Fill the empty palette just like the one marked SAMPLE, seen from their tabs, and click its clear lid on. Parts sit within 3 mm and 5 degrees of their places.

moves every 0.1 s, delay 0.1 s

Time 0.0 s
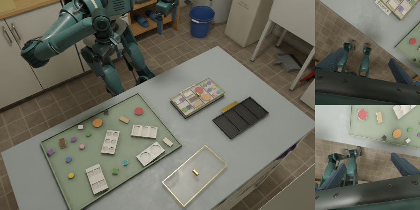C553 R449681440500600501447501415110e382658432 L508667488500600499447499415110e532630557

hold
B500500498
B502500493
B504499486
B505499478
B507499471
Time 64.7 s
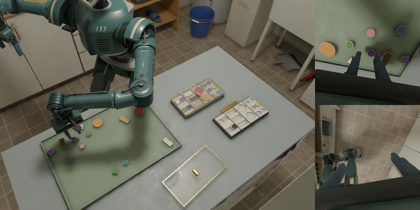C553 R321701486501600500412501547110e308678552 L407730384500600500417500444032e481675396

hold
hold
L500500499
L500501500
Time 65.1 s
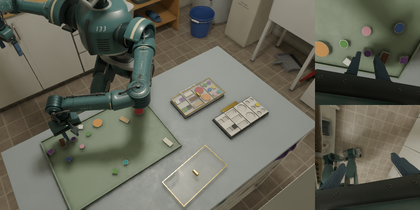C553 R321701486501600500412501547110e308678552 L406730383500600500417500444032e481675396

L500508500
L501514500
L501515500
L500511500
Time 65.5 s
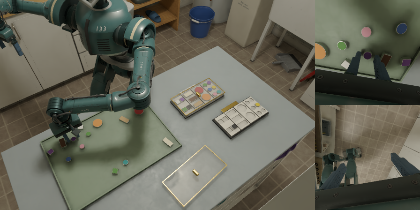C553 R321701486501600500412501547110e308678552 L406735383500600500417500444032e481677396

hold
hold
L500500500
L500500500500500500481
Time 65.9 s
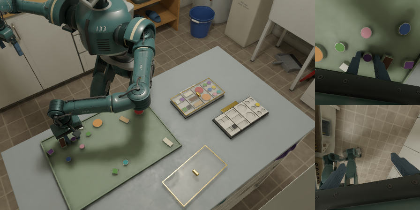C553 R321701486501600500412501547110e308678552 L406736383500600500417499444032e481678396

hold
hold
hold
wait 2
L500493500
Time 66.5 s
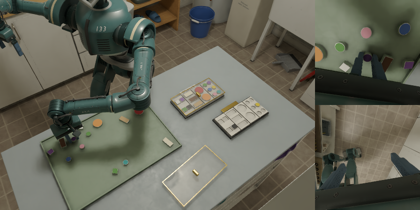C553 R321701486501600500412501547110e308678552 L406736383500600500417500444021e481678396

L501486500
L508478499
L517476499e517487499
L529483499e528490501
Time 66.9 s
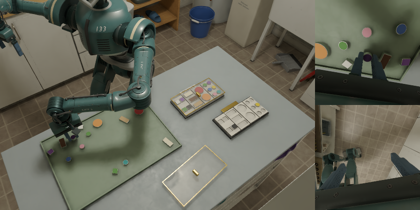C553 R321701486501600500412501547110e308678552 L408730383500600499417499444021e484674396

L541493499e540495504
L552499499e549499507
L560500499e557500513
L564500501e558500518
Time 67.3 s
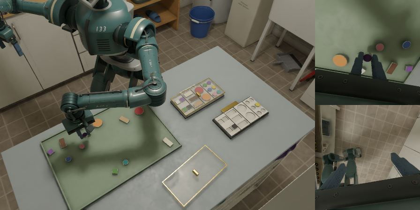C553 R321701486501600500412501547110e308677552 L427726382499600499417499444021e505673399

L565500502
L566500503
L567500504
L567500506
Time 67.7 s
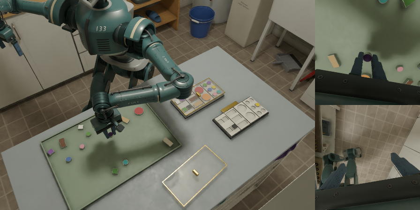C553 R321701486501600500412501547110e308677552 L455726383499600499417499444021e529674412

L567500508
L567500509
L567500510
L567500512
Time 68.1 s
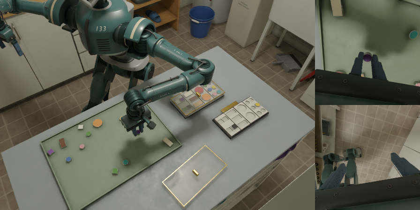C553 R321701486501600500412501547110e308677552 L484726386500600499417499444021e548674433

L568500514e528500556
L568500515501500500500e523502556
L567500516e517502554
L567500518e512501552
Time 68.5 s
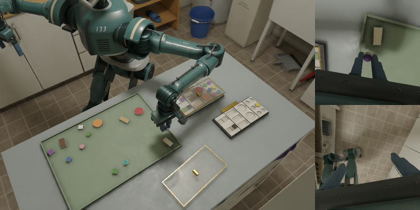C553 R321701486501600500412501547110e308678552 L509726391500600499417499444021e557674451

L567500519e506503549
L566501521
L566501522
L565500523
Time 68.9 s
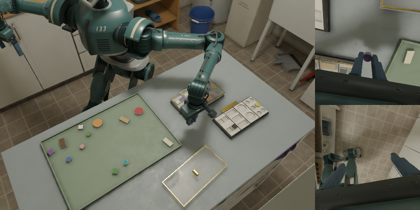C553 R321701486501600500412501547110e308678552 L538726399500600499417499444021e560675472

L564500525e497501531
L563500526500501499500e497501525
L562500527e497500520
L561500529e497499516
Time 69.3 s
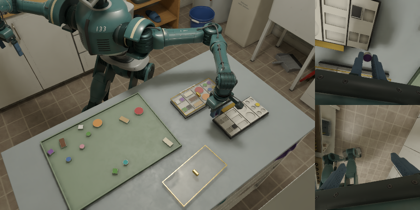C553 R321701486501600500412501547110e308678552 L569726411500600500417500445021e559674488

L561500530e497500513
L559500531
L557500531
L550500528
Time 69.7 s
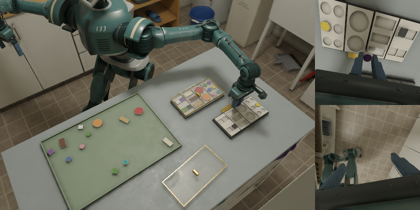C553 R321701486501600500412501547110e308678552 L595726425500600500417500445021e558674491

L542501524
L531506517500500499500
L520512511
L509509505
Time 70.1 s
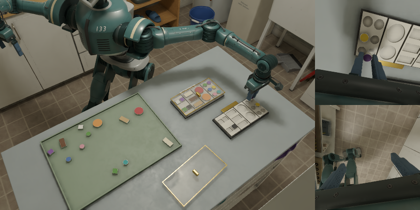C553 R321701486501600500412501547110e308678552 L610727434501600500417500444021e558674490

L503503501
hold
hold
L500504499
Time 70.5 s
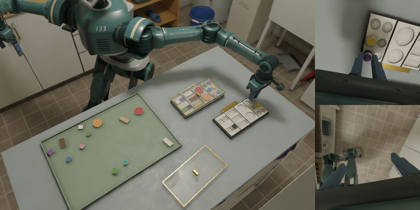C553 R321701486501600500412501547110e308678552 L612730435501600500417501445021e558675489

L500508500
L500509500
L499507500
L499505500
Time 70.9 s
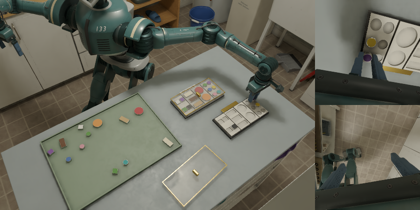C553 R321701486501600500412501547110e308678552 L612733435501600500417501445021e558676489

L500505500
hold
hold
hold
L500501499500500500514
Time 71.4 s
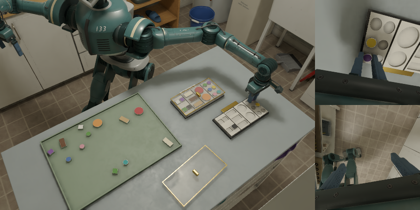C553 R321701486501600500412501547110e308678552 L612734435501600500417501445021e558677489

L500501499500500500504
L500501499
hold
L500497500
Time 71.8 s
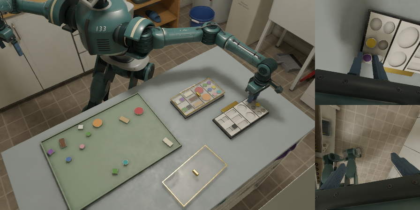C553 R321701486501600500412501547110e308678552 L612734435501600500417501445025e558677489

L500490500
L497484497
L490481493
L480485487500500500507
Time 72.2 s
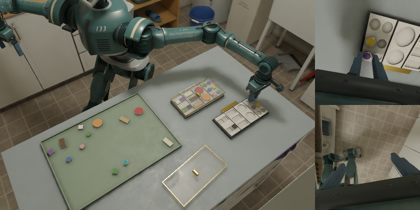C553 R321701486501600500412501547110e308678552 L611729434501600500417501445025e558674489

L469493480
L458499473
L448500468
L442500466e501504493
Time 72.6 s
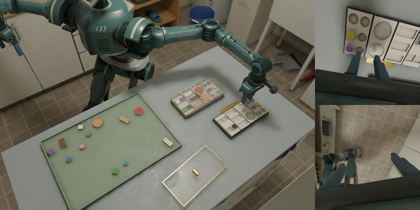C553 R321701486501600500412501547110e308678552 L596726425501600499417501445032e558673491

L440500466
L439500466
L437500468
L436500469e503501474
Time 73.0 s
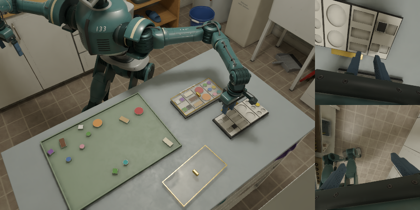C553 R321701486501600500412501547110e308678552 L574726412501600499417501444032e559674487

L435500470e503501469
L434500471e501501464
L434500473e499501458
L433500475e497501455
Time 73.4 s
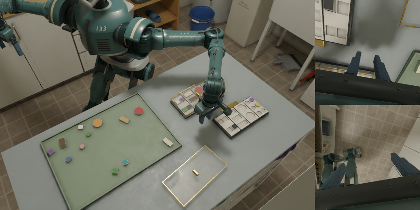C553 R321701486501600500412501547110e308678552 L543726398501600499417500445032e560674470

L433500477
L432500478
L432500479
L432500481
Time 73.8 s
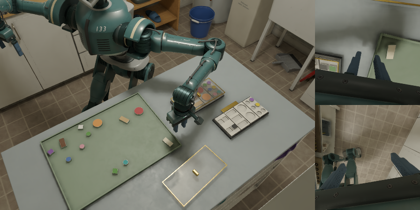C553 R321701486501600500412501547110e308678552 L517726389501600499417500445032e557674454

L432500482
L431500484
L431500485
L432500487e458499450
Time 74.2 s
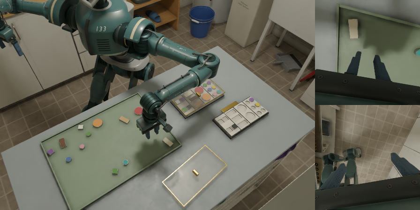C553 R321701486501600500412501547110e308678552 L484727381500600500417500445032e542674424

Re500501500 L432499488e454497455
L432499490e450498459
L433500491e446500464
L433500493e444499469
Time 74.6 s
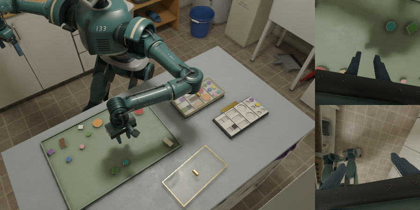C553 R321701486501600500412501547110e308678552 L459726377500600500417500444032e527674410

L434500494499499500500e443498475
L439500495
L446501497
L458505498
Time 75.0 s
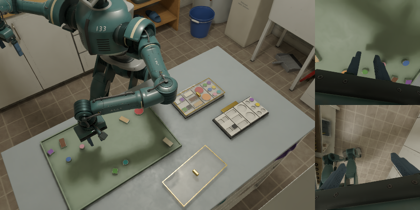C553 R321701486501600500412501547110e308678552 L431726375500600500417500444032e502673399

L471512499
L484512499
L494507499
hold
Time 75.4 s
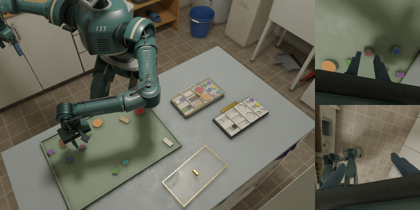C553 R321701486501600500412501547110e308678552 L417730374500600499417500444032e489675396

L500500500
hold
hold
L500507500
L500515500
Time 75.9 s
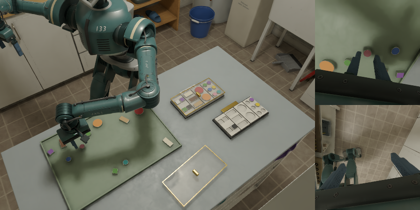C553 R321701486501600500412501547110e308678552 L417731374500600499417499444032e489676396

L501516500
L501510500
L500505500
hold
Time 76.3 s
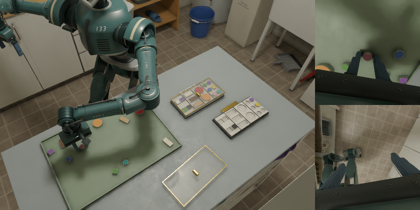C553 R321701486501600500412501547110e308678552 L417736374500600499417499444032e489678396

hold
L500500500500500501481
hold
hold
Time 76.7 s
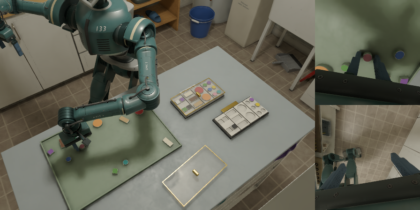C553 R321701486501600500412501547110e308678552 L417736374499600499417499444024e490678396

hold
hold
hold
L500493500
L502486500
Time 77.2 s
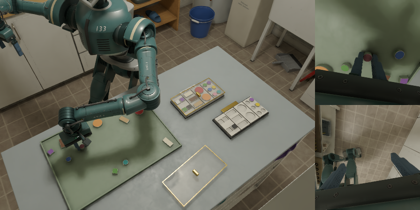C553 R321701486501600500412501547110e308678552 L417736374499600499417499444021e490678396

L508479502e508487500
L518477504
L531482507
L544492509
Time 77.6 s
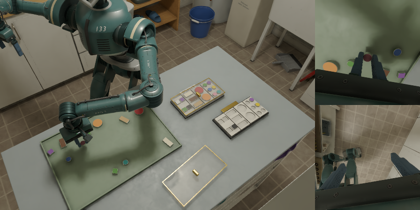C553 R321701486501600500412501547110e308678552 L420729375499600499417498444021e494674397

L555498512501500499500
L563500514
L566501515
L567501515
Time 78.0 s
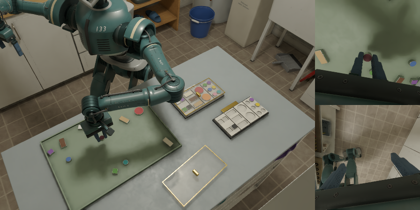C553 R321701486501600500412501547110e308678552 L446726380499600499417499444021e522674407

L567500515
L567500515
L567500515
L566500514
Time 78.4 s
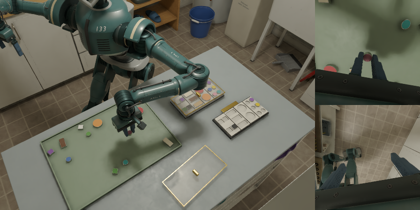C553 R321701486501600500412501547110e308678552 L471726386499600499417499444021e539674420

L566500514
L566500514e530499557
L566501514e523501557
L566501514e518502554
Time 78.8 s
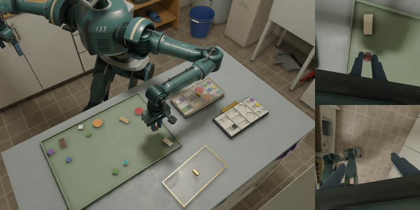C553 R321701486501600500412501547110e308679552 L503726392500600499417499444021e557674451

L566500514501501499500e512501551
L566500514e506503546
L567500514
L567500514500500500500
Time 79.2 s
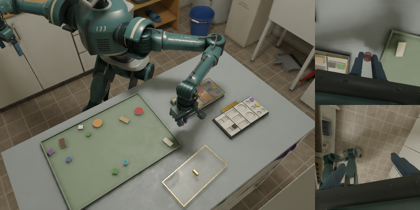C553 R321701486501600500412501547110e308678552 L532726398500600499417500445021e560675471

L566500514
L566500514
L566500513e500500516
L566500513e499503509
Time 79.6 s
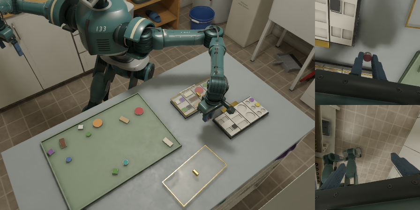C553 R321701486501600500412501547110e308678552 L560726404500600500417500444021e560674481

L566500513
L567500513
L567500513
L565500512
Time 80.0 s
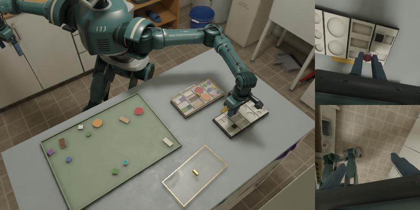C553 R321701486501600500412501547110e308678552 L589726411500600500417500444021e560674480

L559500511
L550501509
L537507506
L525512502
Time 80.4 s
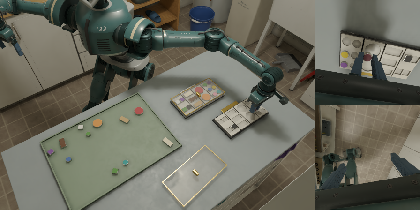C553 R321701486501600500412501547110e308678552 L612727416500600500417500444021e560674470

L512509499
L503503498
L500500499
hold
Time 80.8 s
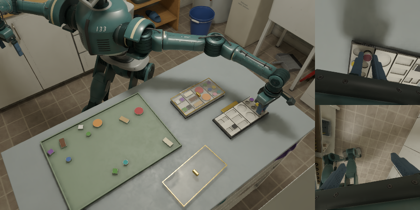C553 R321701486501600500412501547110e308678552 L617730416501600500417501445021e560674466

L500500500499500500500
hold
hold
L500504499
